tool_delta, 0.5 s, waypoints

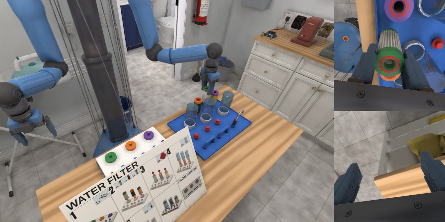R -503 579 435, 0 100 0, 88 0 47, 94. L 228 584 767, 2 100 -2, 47 -2 -88, 40. Base. Camera 727, 1 70 72, 100 -2 0

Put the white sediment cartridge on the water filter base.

R500500500 L440486421481511500494 B500500500
